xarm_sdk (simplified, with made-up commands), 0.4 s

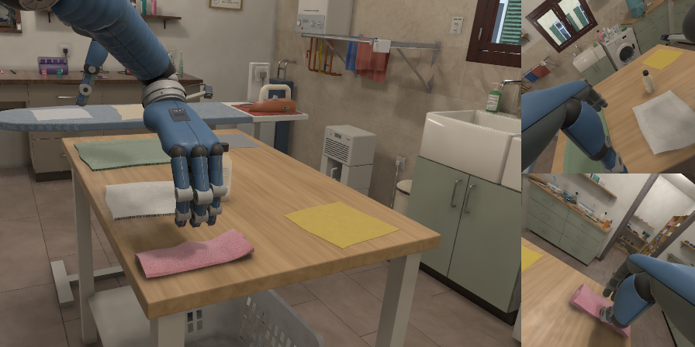R 743 -65 89, 2 -16 -99, 1 -99 16, 29, tips 26 47 198, 37 102 200, 7 102 200, -22 102 194. L 699 414 227, 0 0 -100, -100 0 0, 154, tips 26 17 196, 37 -167 198, 7 -168 200, -22 -169 194. Camera 423 -839 448, 48 82 -31, 87 -48 7
right.set_servo_cartesian([742.6, -64.8, 88.9, 170.8, -0.9, 0.6])
right.set_gripper_position(158)
right.move_thumb(26.5, 47.4, 197.7)
right.move_index(37.0, 101.6, 200.0)
right.move_middle(7.1, 102.1, 199.5)
right.move_ring(-22.1, 102.4, 193.8)
left.set_servo_cartesian([698.8, 414.1, 227.3, 179.8, -0.2, -90.0])
left.set_gripper_position(850)
left.move_thumb(26.4, 17.3, 196.4)
left.move_index(37.1, -167.1, 198.5)
left.move_middle(7.1, -167.7, 199.6)
left.move_ring(-22.1, -168.6, 193.7)

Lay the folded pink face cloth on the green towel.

right.set_servo_cartesian([738.4, -75.6, 101.3, 180.0, -0.3, 0.3])
right.set_gripper_position(161)
right.move_thumb(26.6, 47.1, 198.3)
right.move_index(37.0, 101.5, 200.0)
right.move_middle(7.1, 102.2, 199.5)
right.move_ring(-22.1, 102.3, 193.8)
left.set_servo_cartesian([698.7, 413.9, 227.7, 179.9, -0.1, -90.0])
